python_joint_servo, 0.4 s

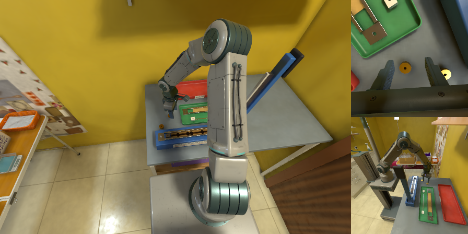R joints 11 44 29 110 -42 40 -19, 526 75 69, -2 -10 -99, -91 42 -3, 53. Torso joints 579. Base. Head -8 54. Camera -4 139 760, 58 -8 -81, -14 -99 0
arm.servo_j([0.192, 0.769, 0.514, 1.920, -0.732, 0.706, -0.328])
arm.gripper.move(0.053)
torso.move(0.579)
base.move(0.000, 0.000, 0.000)
head.move(-0.141, 0.943)

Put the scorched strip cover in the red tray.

arm.servo_j([0.106, 0.633, 0.451, 2.071, -0.831, 0.852, -0.327])
arm.gripper.move(0.062)
